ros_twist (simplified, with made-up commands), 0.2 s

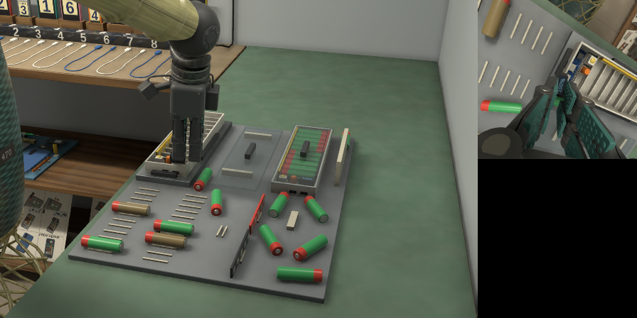R 559 31 86, -11 15 -98, -18 97 17, 11. Camera 879 -876 541, -22 87 -44, 97 25 1

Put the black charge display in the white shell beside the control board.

twist: {linear: {x: -0.034, y: 0.114, z: -0.033}, angular: {x: 0.03, y: 0.04, z: -0.64}}
gripper: {position: 0.000}
